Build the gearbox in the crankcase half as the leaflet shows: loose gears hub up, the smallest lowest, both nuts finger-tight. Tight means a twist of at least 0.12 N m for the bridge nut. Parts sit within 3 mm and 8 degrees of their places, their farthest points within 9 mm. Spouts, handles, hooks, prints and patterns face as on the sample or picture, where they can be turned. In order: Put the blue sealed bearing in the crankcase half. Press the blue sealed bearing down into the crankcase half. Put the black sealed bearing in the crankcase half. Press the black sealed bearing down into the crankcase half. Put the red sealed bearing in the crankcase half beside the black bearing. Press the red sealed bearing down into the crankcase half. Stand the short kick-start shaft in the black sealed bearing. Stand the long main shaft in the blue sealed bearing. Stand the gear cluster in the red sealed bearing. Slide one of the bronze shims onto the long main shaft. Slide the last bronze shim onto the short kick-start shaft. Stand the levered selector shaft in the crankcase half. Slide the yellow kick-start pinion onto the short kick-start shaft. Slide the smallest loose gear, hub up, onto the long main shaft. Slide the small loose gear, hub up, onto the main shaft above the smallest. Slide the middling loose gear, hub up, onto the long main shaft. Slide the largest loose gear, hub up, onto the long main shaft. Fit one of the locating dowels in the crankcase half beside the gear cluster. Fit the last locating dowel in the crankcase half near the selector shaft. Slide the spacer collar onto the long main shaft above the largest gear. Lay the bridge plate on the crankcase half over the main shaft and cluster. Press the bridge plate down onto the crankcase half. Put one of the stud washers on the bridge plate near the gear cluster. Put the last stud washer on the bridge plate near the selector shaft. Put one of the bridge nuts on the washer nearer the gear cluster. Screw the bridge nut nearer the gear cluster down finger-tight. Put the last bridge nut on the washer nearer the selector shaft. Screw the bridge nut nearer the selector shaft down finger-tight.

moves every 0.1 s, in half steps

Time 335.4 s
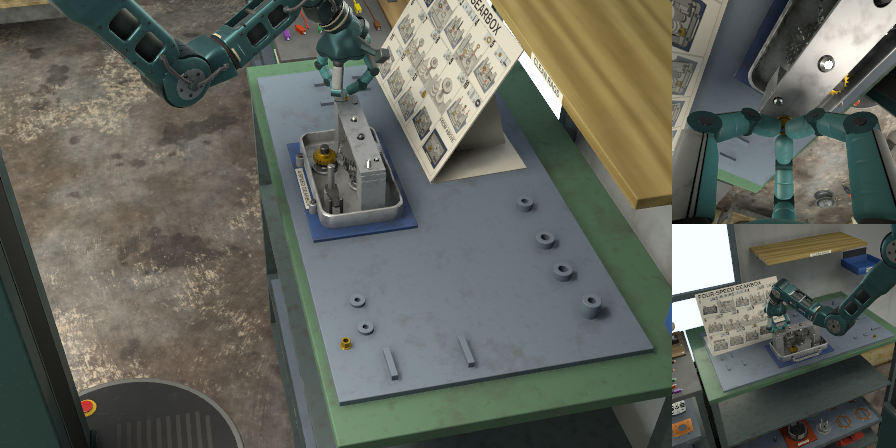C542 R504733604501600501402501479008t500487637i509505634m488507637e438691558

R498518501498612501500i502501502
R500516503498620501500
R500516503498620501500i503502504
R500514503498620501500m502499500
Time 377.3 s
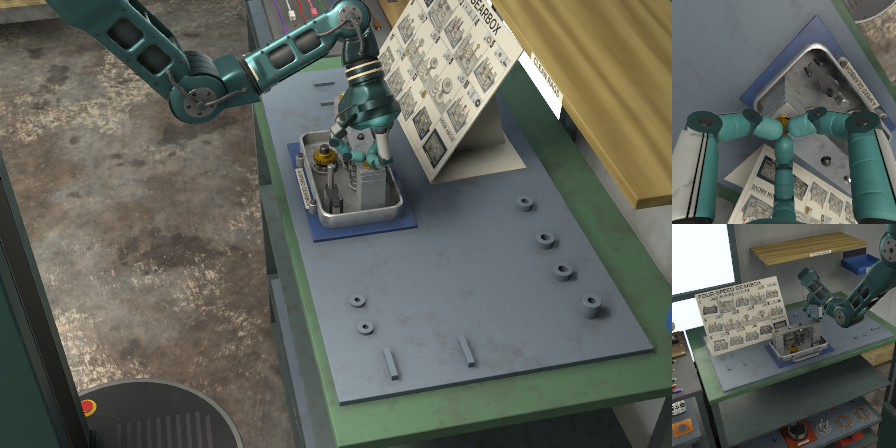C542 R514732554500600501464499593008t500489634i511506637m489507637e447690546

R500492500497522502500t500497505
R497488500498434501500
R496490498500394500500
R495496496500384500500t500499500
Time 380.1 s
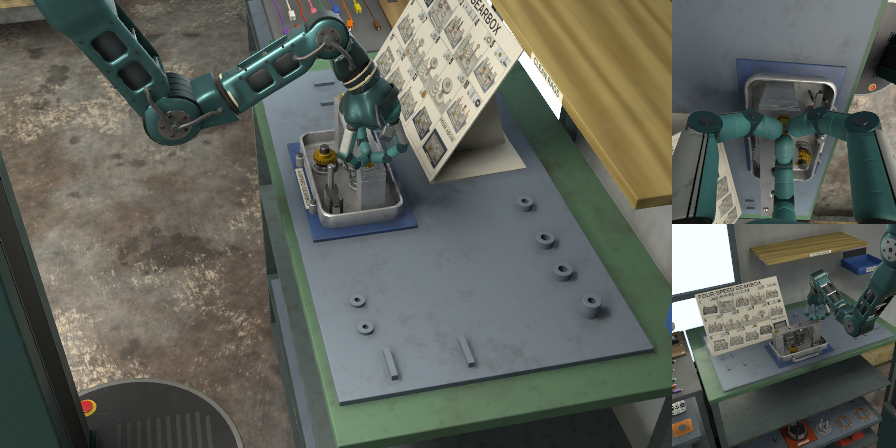C542 R514732554500600500403500525008t500489635i511506637m489506637e438696540

R498516501501610502500
R498512501498620501500t500498503
R498506501497622502500t500497504
R500498500497604502500t500497505
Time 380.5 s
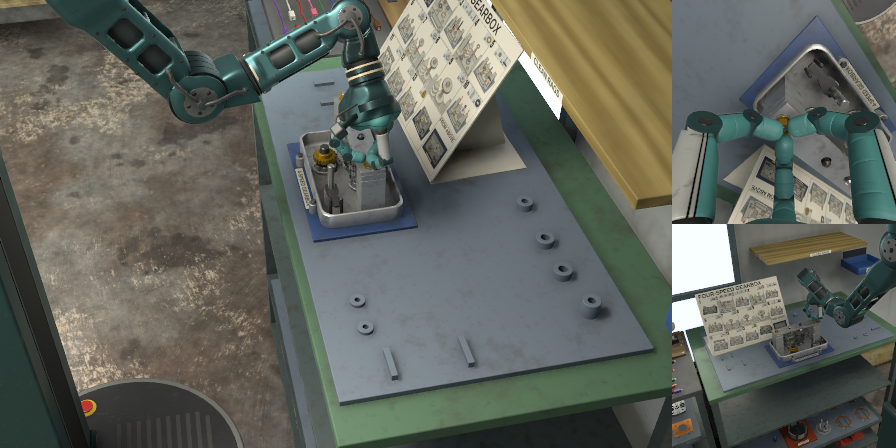C542 R514733554500600501455499589007t500490633i511506636m489506637e447690546

R500492500498522501500t500496505
R497488500500434500500t500496505
R496492498500392500500t500497504
R496496495500384500500t500499501
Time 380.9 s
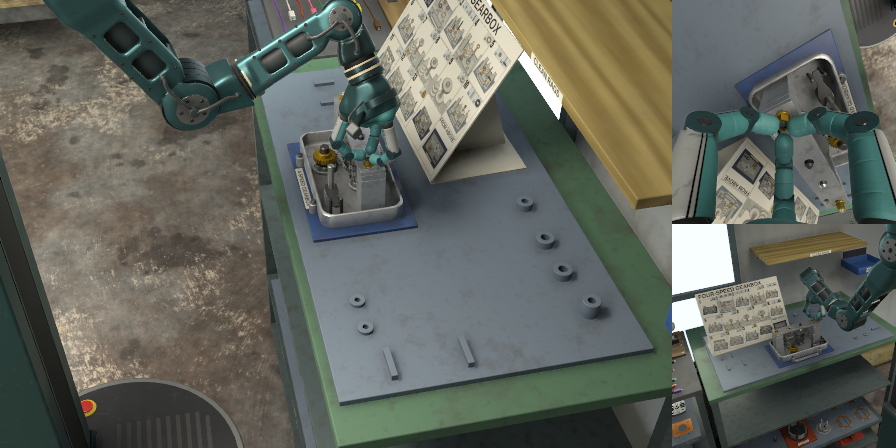C542 R514731554499600501424499565010t500485639i511506637m489506637e443692544

R498504497500384500500t500502499
R502512499499400498500t500502498
R502518499499482498500t500502498
R498520501501570502500
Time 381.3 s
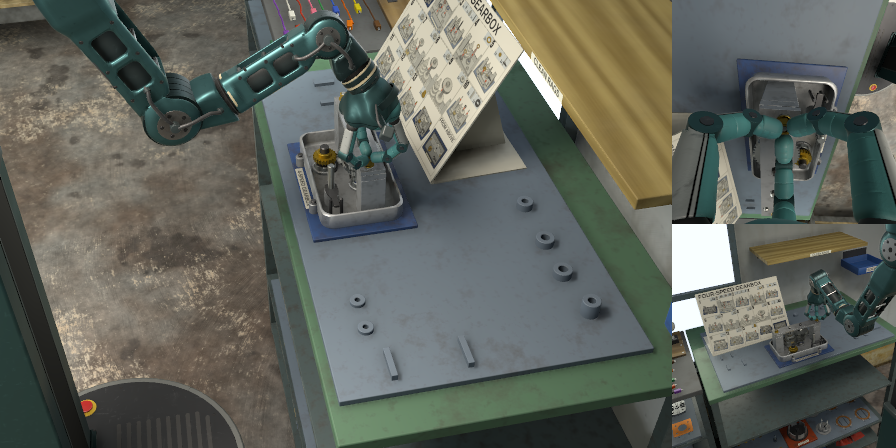C542 R514733554500600500405500533007t500490634i511506637m489507637e437696540

R498518501500610503500
R498514501498620501500t500497503
R498506501498622501500t500497504
R500500500498604504500
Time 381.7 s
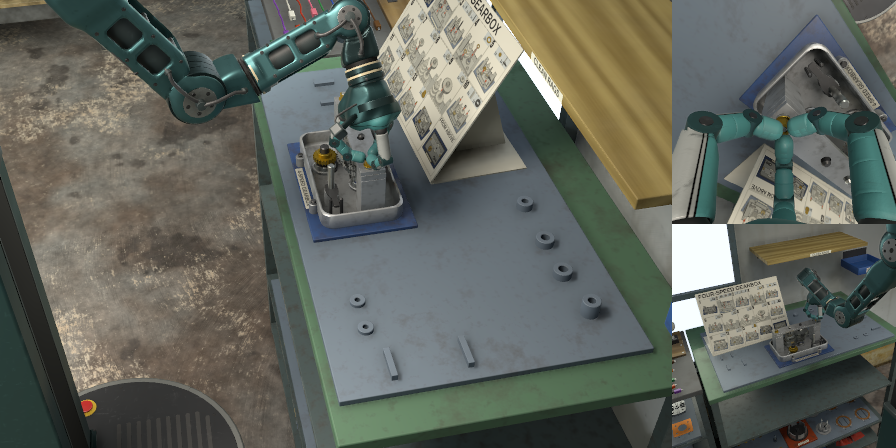C542 R514733554500600501463499593008t500489634i511506637m489506637e446690546

R500494500497522502500t500496505
R499488498498434501500
R496490498500392500500
R495496496500384500500t500499501
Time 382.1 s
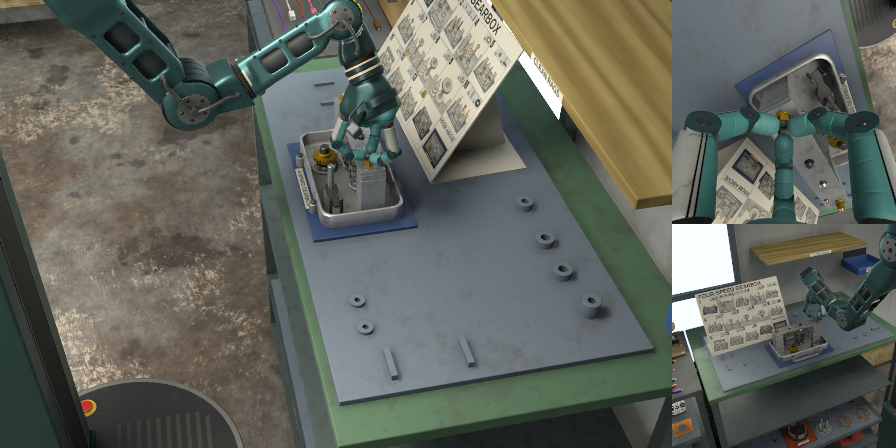C542 R514731554499600500424499565010t500486638i511506637m489506637e444692544

R498506497500384500500t500501499
R502514499499400498500t500502498
R502516499499482498500
R498518501501570502500
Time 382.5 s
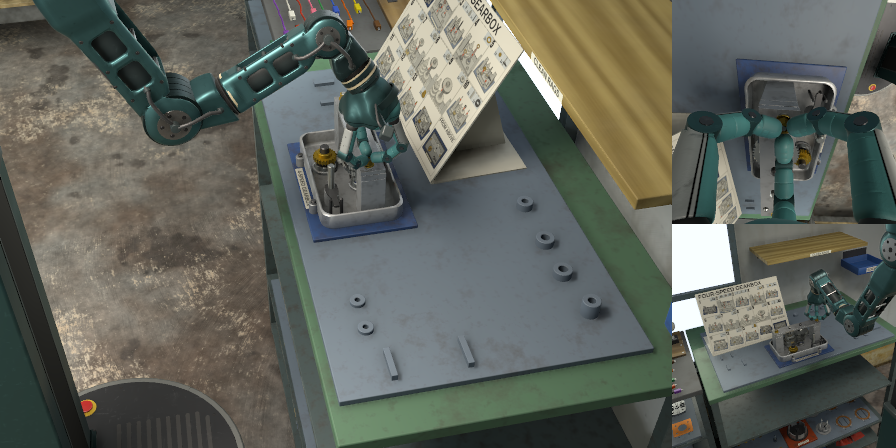C542 R514732554500600500406500533007t500489635i511506637m490506635e438696540

R498518501501610502500
R500514500498620501500
R500508500497622502500t500498503m498501503
R500500500498606504500t500498504
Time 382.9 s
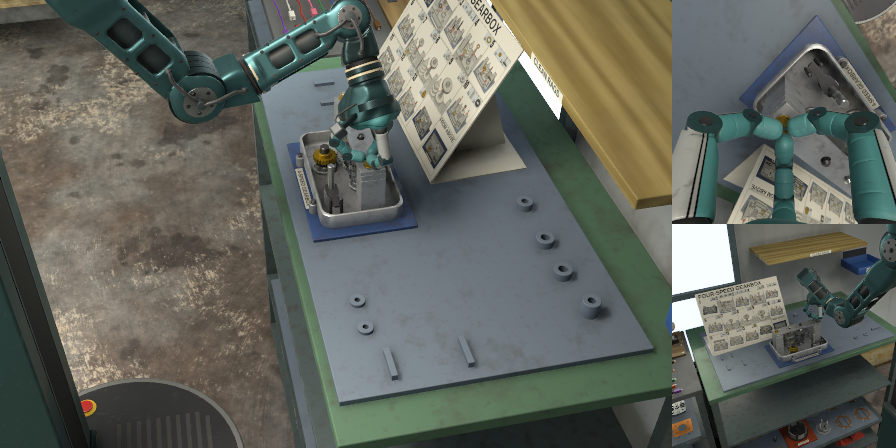C542 R514733554500600501455499589006t500489634i511506637m491505635e447690546

R500494500498522501500m497502504
R499490498498434501500t500497504
R496492498498392501500m499500500
R496496498500384500500t500499501
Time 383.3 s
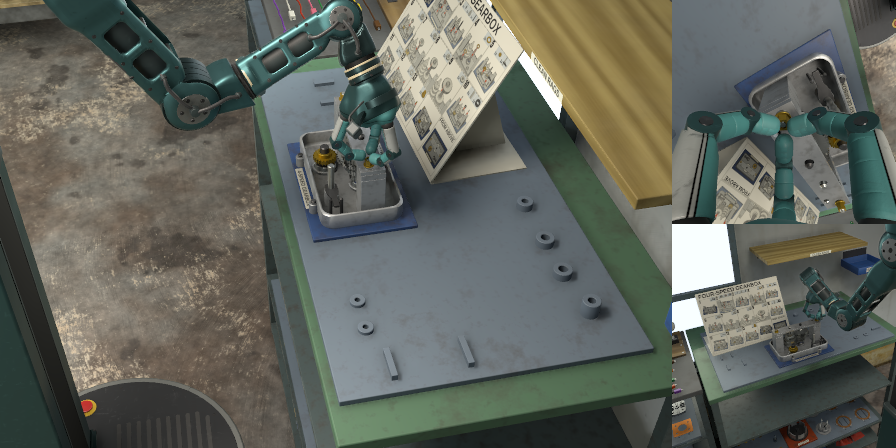C542 R514731554499600500425499566010t500486639i511506637m488507638e444692544

R498506497500384500500t500501499
R500514497499400498500t500501498m501500499
R502516499499482498500
R500518500500568500500
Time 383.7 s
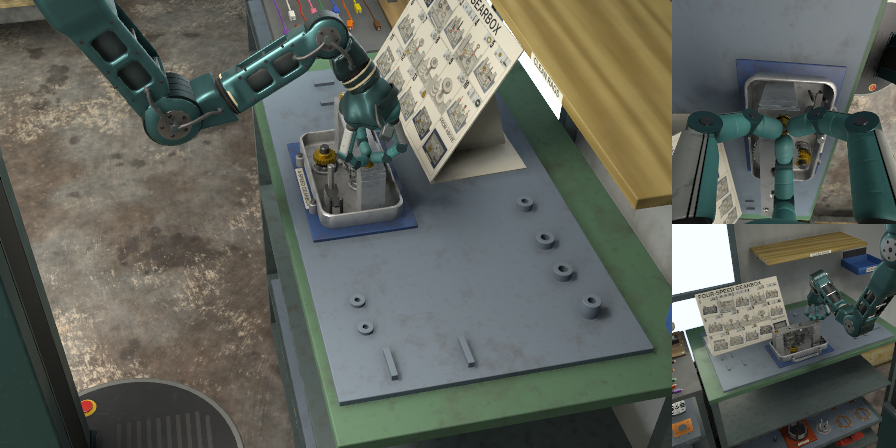C542 R514732554500600500403500525008t500489635i511506637m489507637e438696540

R498516501501610502500
R498514501500620503500
R500508500498620504500t500498504
R500500500497606502500t500497504m501499500
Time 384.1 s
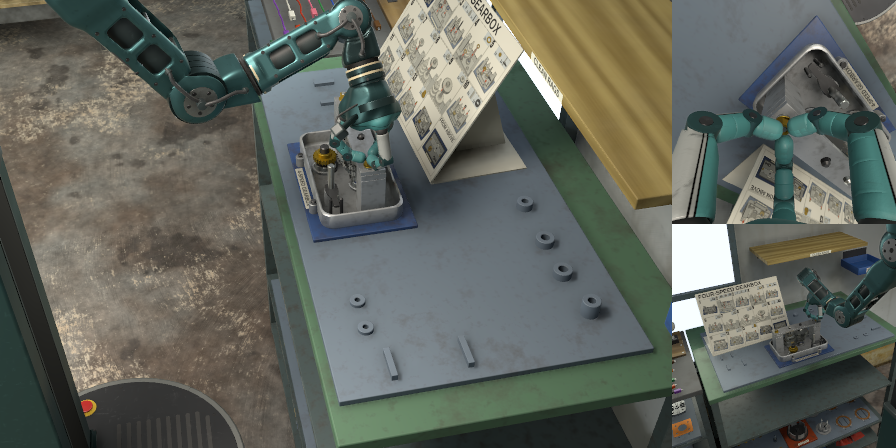C542 R514733554500600501463499593008t500489634i511506637m489507636e447690546

R500492500498522501500t500497505
R498488501498434501500t500496505
R496492498500394500500
R495498496500384500500t500499500
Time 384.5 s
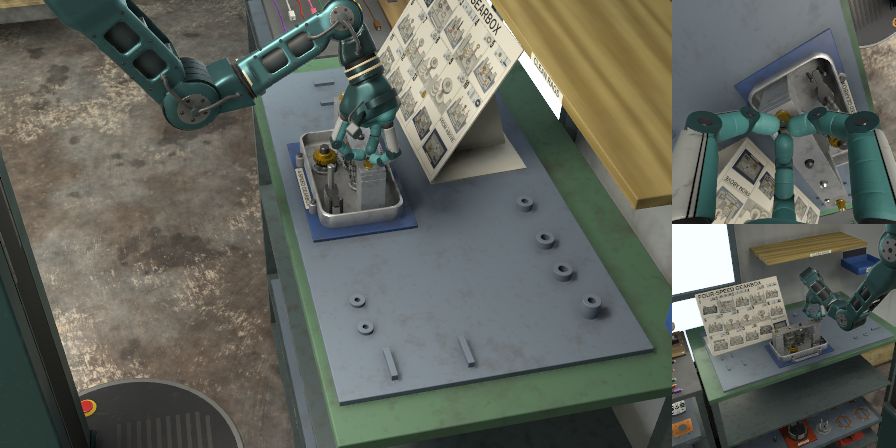C542 R514731554499600501433499574009t500486639i511506637m490506636e444692544

R498506497500382500500t500501498
R502512499499400498500t500502498
R502516499499482498500t500501499
R500518500500570500500
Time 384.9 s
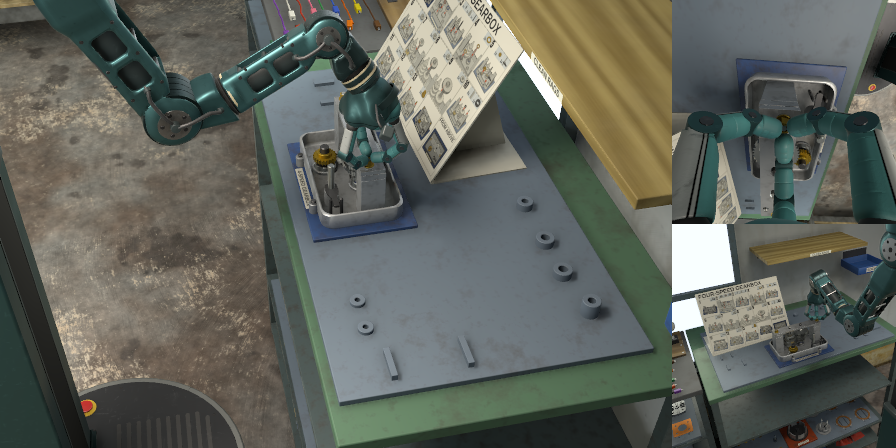C542 R514732554500600500405500533006t500489635i511506637m491505635e438696540

R498518501501610502500t500499501m499501501
R498514501500620503500
R500508500498622504500t500498503m497502503
R500500500497606502500t500497504m497502504
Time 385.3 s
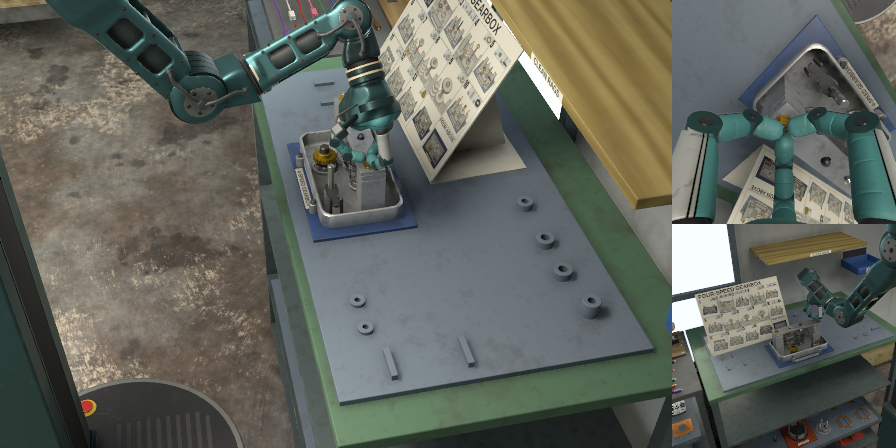C542 R514733554500600501464499593006t500489634i511506637m491505634e447690546

R500494500498522501500t500497505
R499490498498432501500t500497504m497502504
R496490498498394501500m499500500
R495496496500384500500m501500499
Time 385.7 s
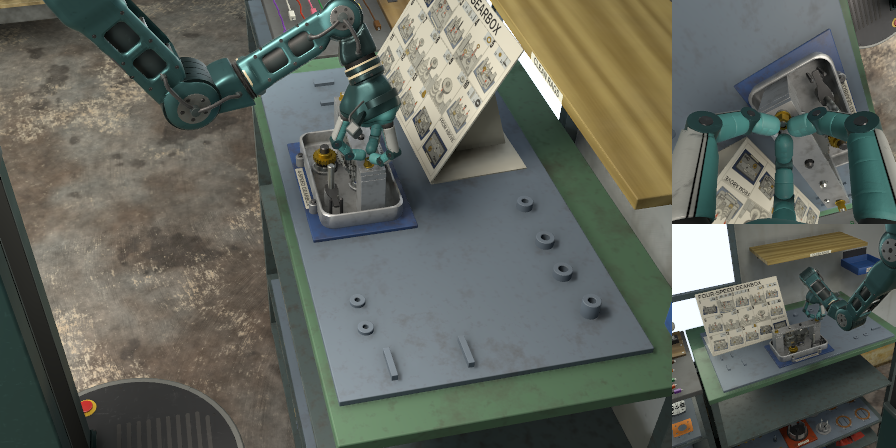C542 R514731554499600500425499566010t500486638i511506637m488507638e444692544

R498500497502382499500t500501499
R500500497500392497500t500501498
R502500499499434498500
R502500499499478498500
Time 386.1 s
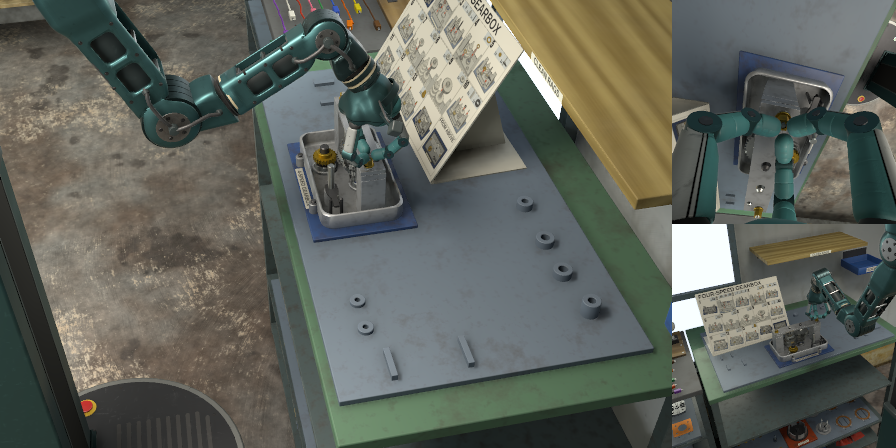C542 R514731554500600500400500508009t500487637i511506637m489506637e437696539

R500500500500496500500
hold
hold
R500508500
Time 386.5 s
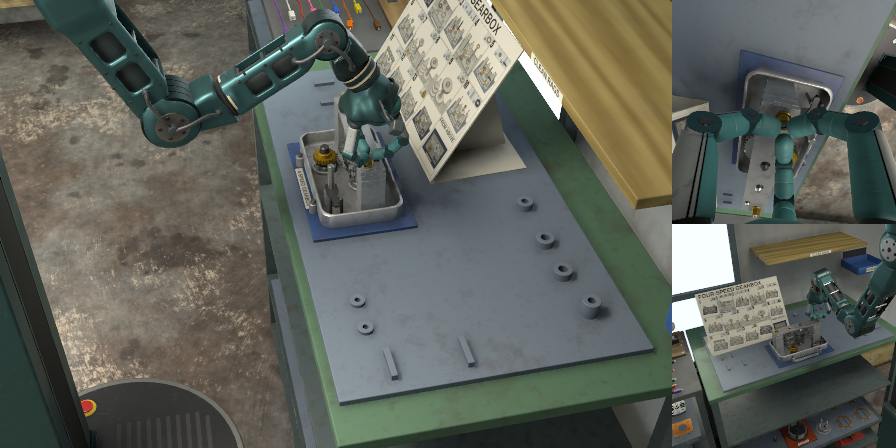C542 R514731554500600500400500508009t500487636i511506637m489506637e437696539

R500516500500510500500
R498518501500550500500
R498518501501592502500
R498516501500614503500
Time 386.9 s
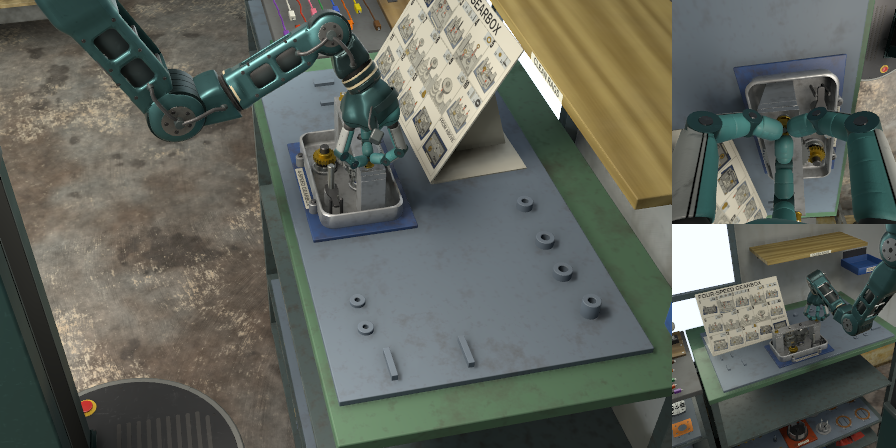C542 R514733554500600501409500542007t500489633i511506636m489506637e439695541

R498514501498620501500t500498504
R498506501498618501500
R500500500498602504500t500497505
R500494500498522504500t500496505m501500499
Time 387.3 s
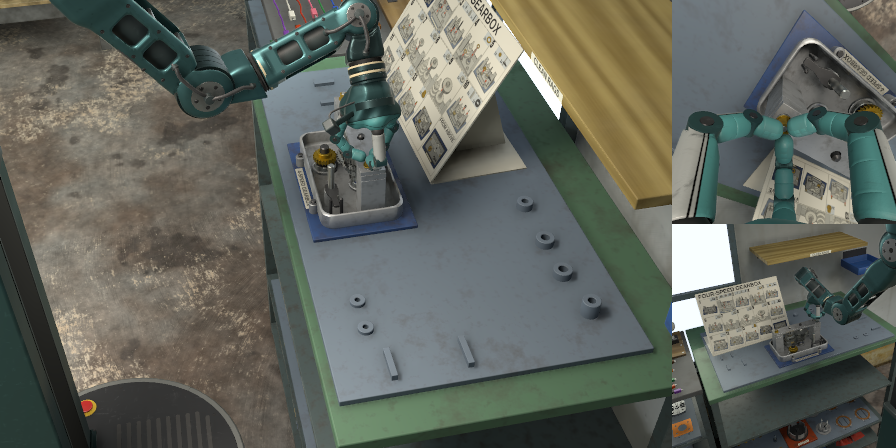C542 R515732554499600500472500596008t500489635i511506637m489506637e449688547

R498490501500432500500t500496505
R497492500500390500500t500496504
R495496496500382500500
R498506497502384499500t500499500m500500501
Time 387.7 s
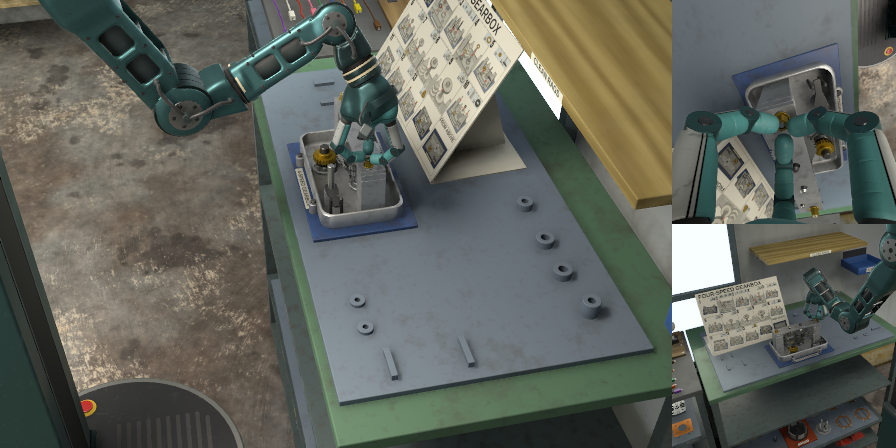C542 R514731554499600500412499548010t500485639i511506637m489506636e441694543

R502514499502400499500t500502498
R503516500500482500500t500503497
R500518500500570500500
R500516500498610501500t500502498
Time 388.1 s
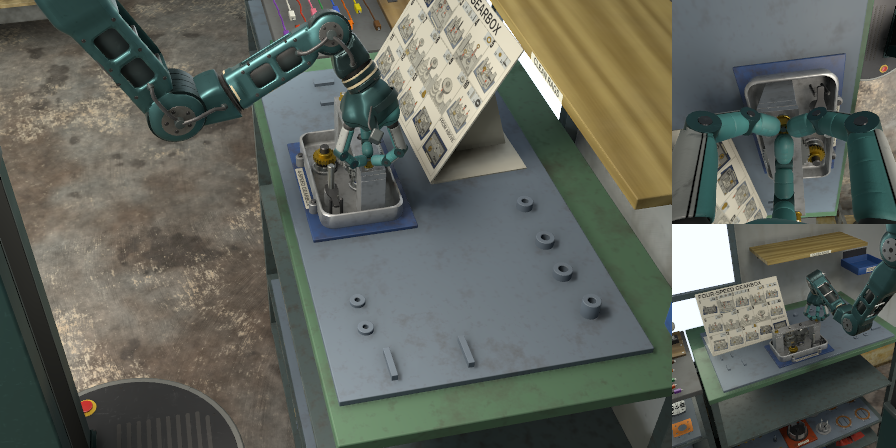C542 R514733554500600501414499552007t500487637i511506636m491505634e439695541

R500514500498618501500m498501503
R500506500498620501500m497502504
R500500500497606502500t500502499m496502505
R500494500497522502500m496502505
